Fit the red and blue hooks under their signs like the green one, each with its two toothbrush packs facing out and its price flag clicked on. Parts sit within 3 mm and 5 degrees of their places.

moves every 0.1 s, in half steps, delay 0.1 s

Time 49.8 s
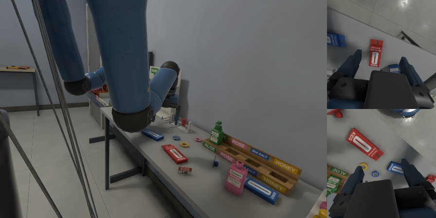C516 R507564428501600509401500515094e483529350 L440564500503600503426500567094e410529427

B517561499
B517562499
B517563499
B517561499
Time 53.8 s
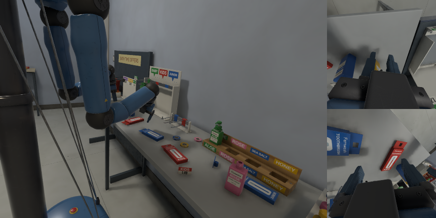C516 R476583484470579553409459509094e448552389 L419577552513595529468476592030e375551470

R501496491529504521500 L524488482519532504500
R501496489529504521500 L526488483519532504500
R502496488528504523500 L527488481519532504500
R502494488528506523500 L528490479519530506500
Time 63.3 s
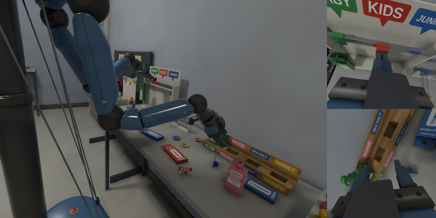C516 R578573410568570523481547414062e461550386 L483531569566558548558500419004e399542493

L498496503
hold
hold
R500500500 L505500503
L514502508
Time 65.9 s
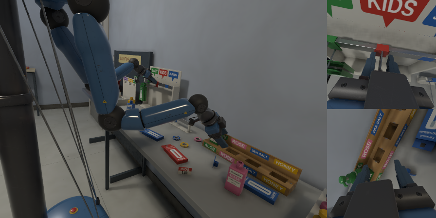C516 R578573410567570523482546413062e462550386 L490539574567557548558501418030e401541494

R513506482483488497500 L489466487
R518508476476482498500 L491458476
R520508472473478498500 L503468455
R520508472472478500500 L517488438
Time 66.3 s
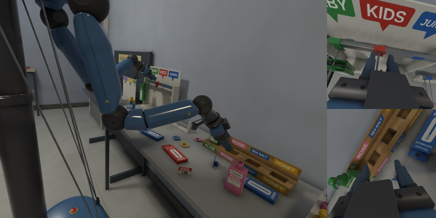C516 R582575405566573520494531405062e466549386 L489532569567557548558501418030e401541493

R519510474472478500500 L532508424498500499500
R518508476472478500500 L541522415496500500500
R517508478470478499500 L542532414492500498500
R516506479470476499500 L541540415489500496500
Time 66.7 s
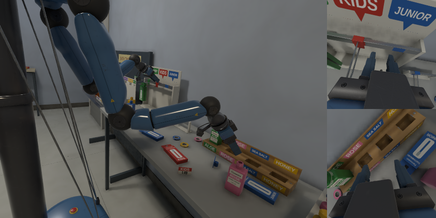C516 R586577399563577515511510401062e471548386 L497536550567558546558498419030e401544484

R515506481472476500500 L541546420487500495500
R515504481472478500500 L542552423489500496500
R514506483474478501500 L543556425493500496500
R514506483474476501500 L542558427
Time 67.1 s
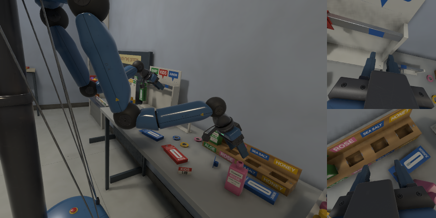C516 R590578395560579509529489405062e476546386 L506548533569559542558489419030e400546477

R513506485474476501500 L540560431
R513504485471476502500 L539562432503502499500
R512504484471476502500 L539564432507502500500
R512504486473476503500 L539562432510500499500
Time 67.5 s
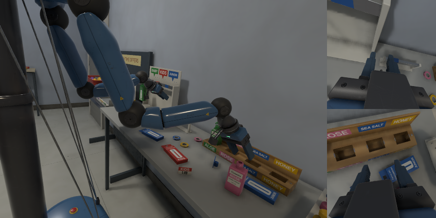C516 R593580392558582503547470417062e480544386 L515562518569558543558491419030e400546471

R512502486473478503500 L537556436512500500500
R510504487473478503500 L535550439512500502500
R510504487475476504500 L527538453511500501500
R510504487475476504500 L515522469507500500500
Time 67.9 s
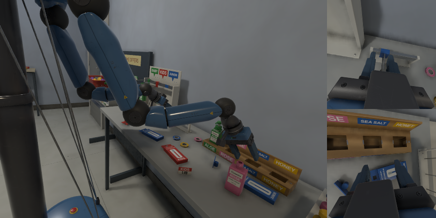C516 R596581389555583496562456434062e484543386 L523573505569554549558499419030e403546467

R507502488475478504500 L505510487
R506502490476478505500 L501502498
R505500491482484503500
R503502495487490502500
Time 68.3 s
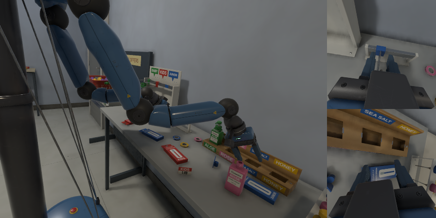C516 R597582386554584491572449453062e486541387 L524574503569553549558500419030e404545466

hold
hold
hold
L502506501
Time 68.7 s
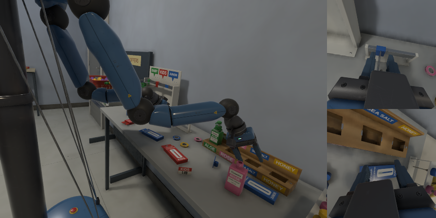C516 R597582386554584490573448456062e487541387 L524574503569553549558500419030e404545466

L506514506
L513526510499502502500
L516536512
L516536512
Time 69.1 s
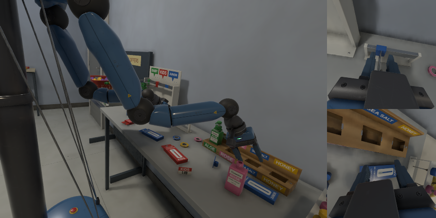C516 R597582386554584490573448456062e486541387 L526580505569554548557500418030e407544467

L515530511
L509522508
L504510505
L500504500
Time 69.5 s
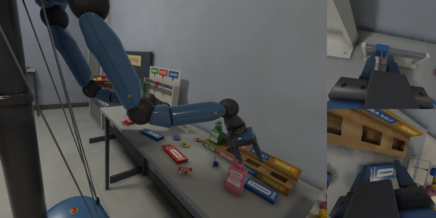C516 R597582386554584490573448456062e487541387 L529585507569554548558500418030e410543468

hold
L500500500
L500500500500500500470
hold
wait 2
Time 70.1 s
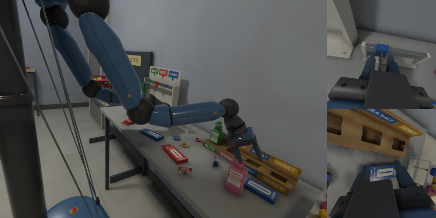C516 R597582386554584490573448456062e487541387 L529585507569554548558500418030e410543468

hold
hold
hold
hold
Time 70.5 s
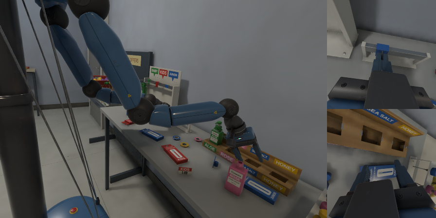C516 R597582386554584490573448456062e487541387 L529585507569554548558500418004e410543468

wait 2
R500500496496496502500 L500490500
R502500492491492504500 L500478500
R504500489484488504500 L499462502
R503502486477482508500 L496448502
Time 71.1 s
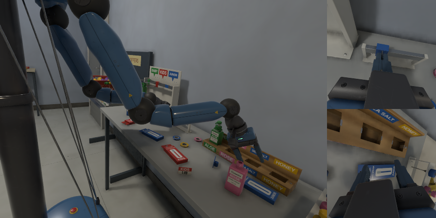C516 R598582384552584487577447464062e488541387 L529581507568555548558500418004e409543468

R504502484473478510500 L489440512495500497500
R504504484473478510500 L480436523487500495500
R504502484472478509500 L468432535479500493500
R504502484472476509500 L458432541475500491500
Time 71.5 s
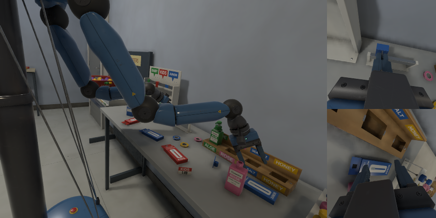C516 R599583381549584478585448489062e491539388 L524567511570557543557490419004e405545470

R503502486473476510500 L455432546479500493500
R503504486473478510500 L453432549484500496500
R506504485473478510500 L454432552
R506504485472476512500 L457432556501500503500
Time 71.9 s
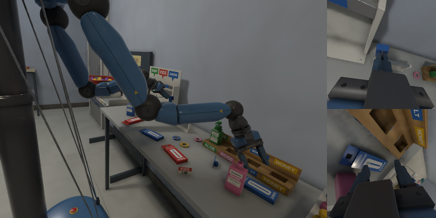C516 R600584378547583469588456515062e493537389 L514552522573559535556478420004e401546475

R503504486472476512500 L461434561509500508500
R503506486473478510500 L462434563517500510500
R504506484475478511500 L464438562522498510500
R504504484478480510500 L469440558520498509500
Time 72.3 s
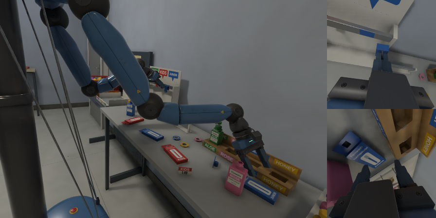C516 R601585374546580460587469539062e495536389 L505537536569559542557491419004e404544480

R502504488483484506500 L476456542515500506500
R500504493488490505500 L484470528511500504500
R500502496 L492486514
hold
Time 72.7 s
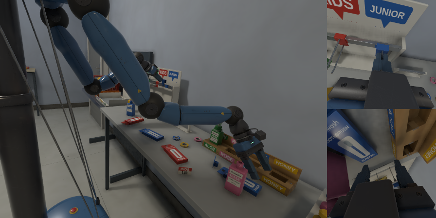C516 R602586373546578457584477549062e495536390 L502530543567558547558500418004e405542483

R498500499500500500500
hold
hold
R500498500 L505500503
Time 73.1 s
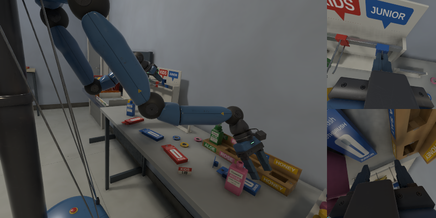C516 R602586372546578457584477549062e495536390 L502530543567558547558500418004e405542483

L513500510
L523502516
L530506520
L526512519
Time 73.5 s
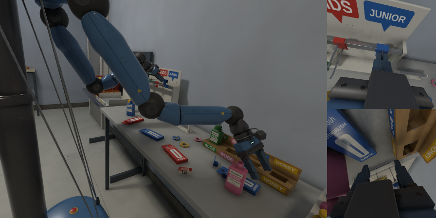C516 R602586372546578457584477549062e495536390 L507531546567558547558500418004e409540485

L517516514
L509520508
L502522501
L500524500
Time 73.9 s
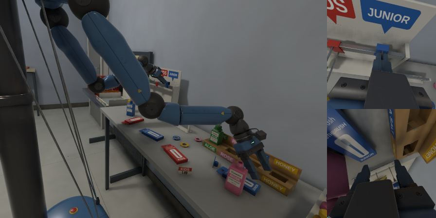C516 R602586372546578457584477549062e495536390 L509536548567558547558500418004e409540485

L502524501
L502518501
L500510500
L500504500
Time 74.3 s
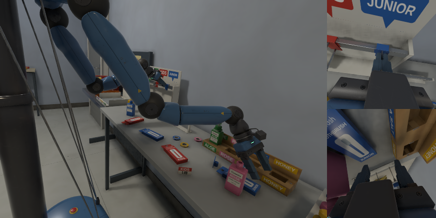C516 R602586372546578457584477549062e495536390 L509540548567558547558500418004e408541484

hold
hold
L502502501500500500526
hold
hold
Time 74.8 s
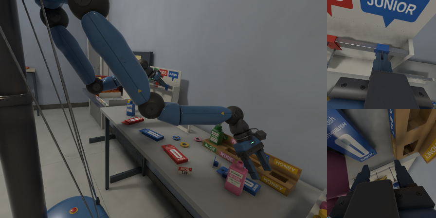C516 R602586372546578457584477549062e495536390 L509540548567557547558500418004e408541484

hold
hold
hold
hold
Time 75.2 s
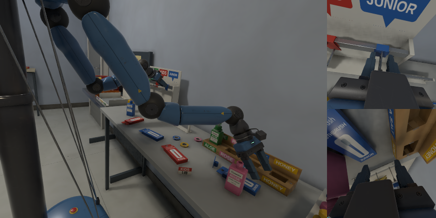C516 R602586372546578457584477549062e495536390 L509540548567558547558500418030e408541484

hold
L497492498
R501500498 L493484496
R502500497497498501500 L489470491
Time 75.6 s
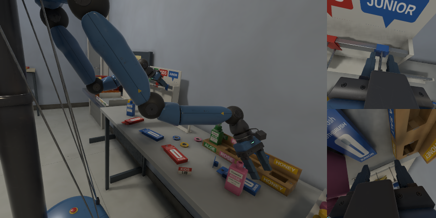C516 R602586372546578457584477549062e495536389 L509539548567558547558500418030e408541484

R500500496495496501500 L487456483497498501500
R499502495494496503500 L486454471491494499540
R500502493495496504500 L488464456485490498540
R501500494496496502500 L494480446479486497540
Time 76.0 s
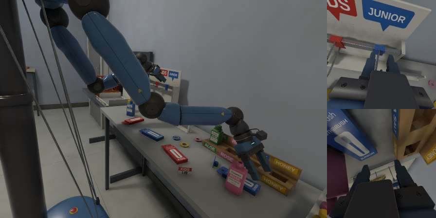C516 R602586371546577455583481552062e496536389 L506530541565560546561494421030e410540484

R501500494495496501500 L497494441472482496540
R501502494495494501500 L498504439470482497540
R503500495494494503500 L498510439470482497533
R501502494494494503500 L497514441470480497500
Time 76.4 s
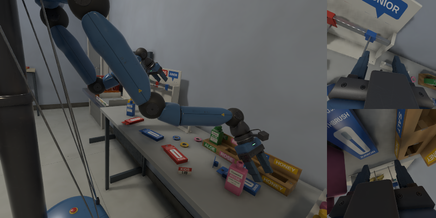C516 R602587370546576454581485556062e496535389 L505530528561568541571476434072e412540480

R501502491491492504500 L496518442470480497500
R501508487485490505500 L498522443471480497500
R502512480483486506500 L497526445471480497500
R502512480484486507500 L496528447469480498500
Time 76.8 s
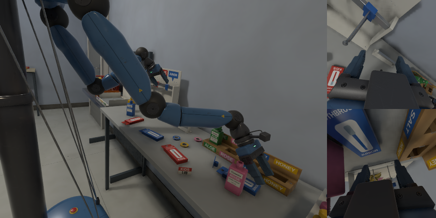C516 R603589367547573450577494564062e496535389 L504535515557575534579461453077e412541476

R499510486488490505500 L497530445469480498500
R500504493492494502500 L498532448471480497500
L497534450470478499500
R500498500500500500500 L496536451470478499500
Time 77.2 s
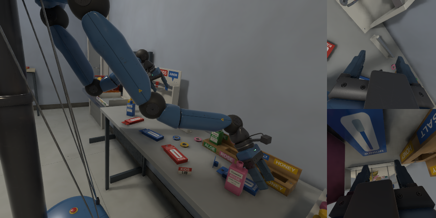C516 R603590365548571448574500568062e496535389 L504541505553580526584453473077e411542474

R500500500 L497538450470480499500
L497538450472480500500
L497540452472480500500
L496542454469480501500
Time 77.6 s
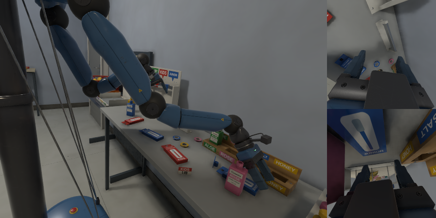C516 R603590365548571448574500568062e496535389 L503551493549586515586450502077e408543470

L497540452469480501500
L497542452469480501500
L498544455471480502500
L498542455471480502500
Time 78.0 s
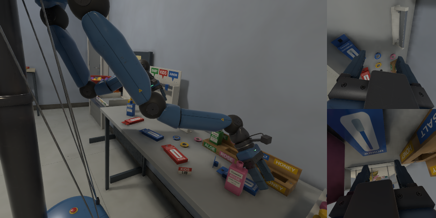C516 R603590365548571448574500568062e496535389 L503561482547588503585454527077e405545469

L498544455470480504500
L498546455470480504500
L500544456468482503500
L500544456468482503500
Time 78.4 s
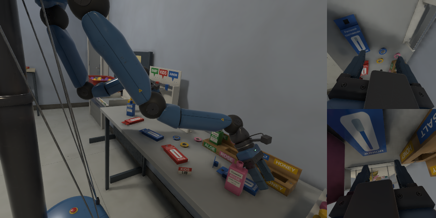C516 R603590365548571448574500568062e496535389 L502571472545589489580465549077e402546468

L499546458469482505500
L499546458469482505500
L501546459469482505500
L500544461471484506500
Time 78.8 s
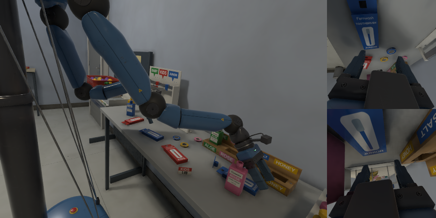C516 R603590365548571448574500568062e496535389 L502581463544586474573483566077e399547467

L501542462471486506500
L500536468476488505500
L500524479484492504500
L500512488490496501500
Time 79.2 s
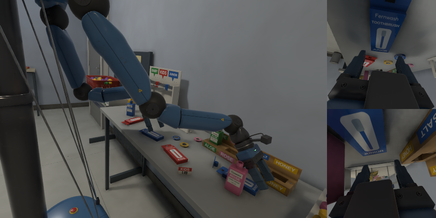C516 R603590365548571448574500568062e496535389 L502589456543583464567497574077e398547467

L500504496496498500500
hold
hold
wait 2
L501508498
